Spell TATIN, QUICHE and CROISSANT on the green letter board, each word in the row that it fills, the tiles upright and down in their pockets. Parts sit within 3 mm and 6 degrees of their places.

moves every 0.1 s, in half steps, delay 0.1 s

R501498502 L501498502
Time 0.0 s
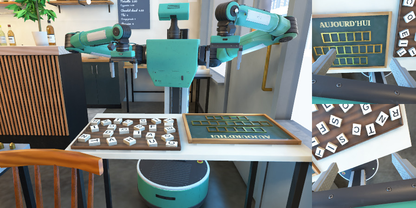C517 R457548519500600500403500524110e381506570 L568532478500600501403500525110e650491520

B500497500
B501488500
R497500503 B502475500
B503464500
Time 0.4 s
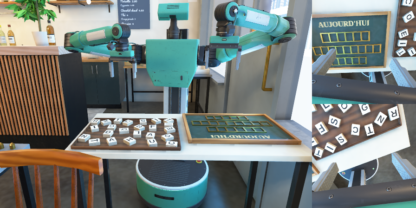C517 R455548519499600500403499524110e379506570 L566532478500600501403500525110e648491520

B503455499
B504446499
B504441499
B504439499
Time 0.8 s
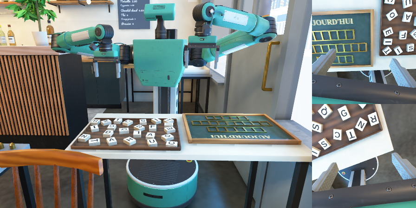C517 R432548524500600500403500525110e359506574 L543532482500600501403500525110e628491523

B505438499
B505440500
B504443500
B503451499
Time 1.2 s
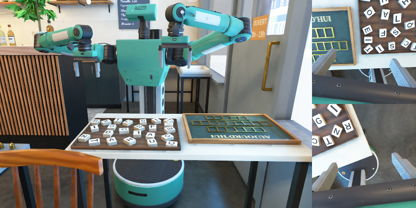C517 R405548529500600500403500525110e332506579 L516532487501600501403500525110e601491528

B503459499
B502470500
B501481500
hold
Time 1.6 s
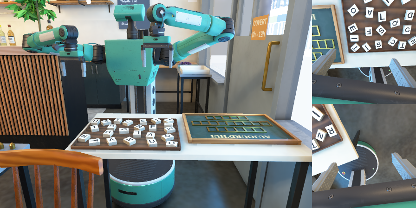C517 R388548532500600500403500525110e314506582 L499532490501600501403501526110e583491531

L507500502
hold
hold
hold
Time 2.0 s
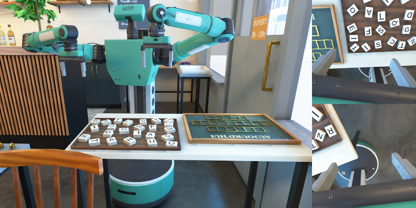C517 R389548532500600500403499525110e312506583 L499532490500600501403500526110e581491532

R492500509 L489502499500498500500
R486498517500502500500 L483512493500496500460
R476498529500506500500 L470524484500492500460
R463498541500508500500 L453536477500488500460
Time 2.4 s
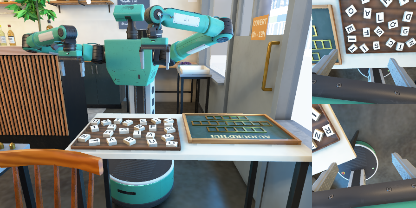C517 R386548534500600500403500526110e311506585 L496534488500600501403500523091e580491530

R452498555500510500500 L435550468500484500471
R445498564500512500500 L425560463498482501500
R441498565500514500500 L423566462498482501500e428506452
R443498564500512500500 L424570459498480501500e424510453
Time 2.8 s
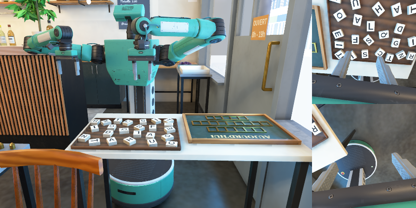C517 R374548548500600500407500536110e302510604 L479549480501600501400500509052e564492519

R453498557500510500500 L424572459498480501500e422520453
R464498545500508500500 L425572461500482500500e418526455
R476498529503506501500 L426572459501482502500e418530459
R486500517 L426572459499480503500
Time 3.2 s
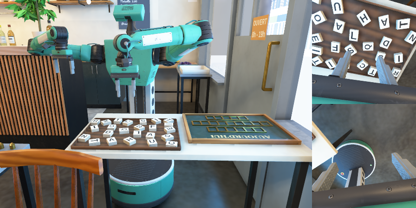C517 R366548558500600499409500541110e299513617 L464563472501600502400501496052e551495511

R496500508500502500500 L426574459498480501500
L426572459498480501500
L426572459498480501500
L428568460498482501500e407546484
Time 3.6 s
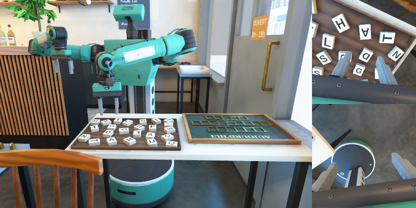C517 R364548559500600500409500542110e298514620 L447579463501600502402501481052e531504504

L437562468499484503500e414546487
L450552474499488503500e433544494
L471538482496492501500e455530497
L484524488496494499500
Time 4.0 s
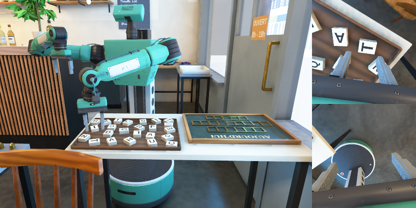C517 R364548559500600500409500542110e298514620 L433594455500600501405501470052e512515501

L494510495
hold
hold
hold
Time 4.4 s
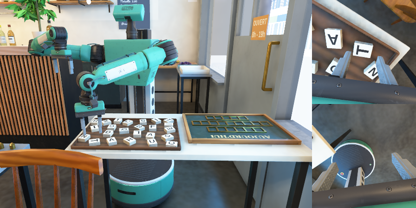C517 R364548559500600500409500542110e298514620 L432595455501600500405501469052e510516501

hold
hold
R503496503 L503496503
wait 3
L504512501
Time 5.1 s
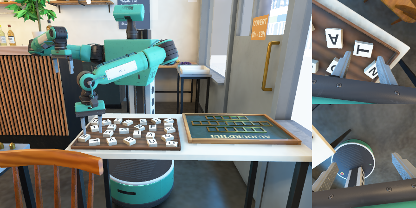C517 R365548559500600500409500542110e298514620 L433595455501600500405501469052e510515501

L506526500
L508528499
L506524500
L504524501
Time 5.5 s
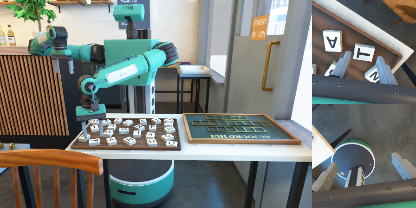C517 R365548559500600500409500542110e298514620 L433600455501600500405501469052e510518501

L503524501
L503516501
L503506501500500500483
hold
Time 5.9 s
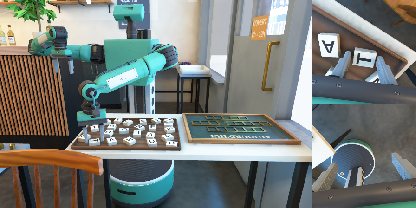C517 R365548559500600500409500542110e298514620 L434605455501600500405501469052e510521501

hold
hold
L501496502
L501480502
L505462503e503480501
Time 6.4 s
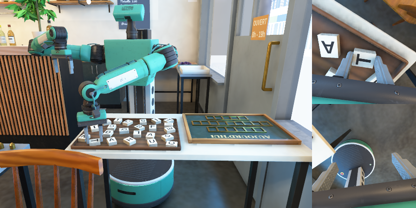C517 R365548559500600500409500542110e298514620 L434604455501600500405501469043e510521501

L514458506499504503500e515474500
L525464511501508502500e528476502
L548472520500514500500
L572476528500520500500
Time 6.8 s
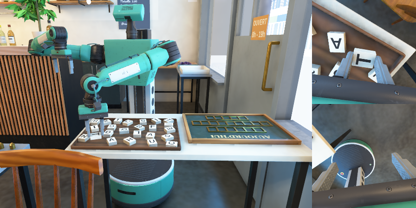C517 R365548559500600500409500542110e298514620 L437596456500600500404500473043e518514501

L593482534500526500500
L607488539502532499500e602480516
L613494544502534499500
L613496544500534500500
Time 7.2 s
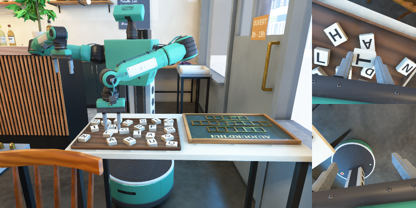C517 R365548559500600500409500542110e298514620 L455594462500600500400500491043e535510503

R503496501 L612500542499534498500
L614500541501534497500e601500541
L612500542502532499500e597502547
L612500542502534499500e597504555
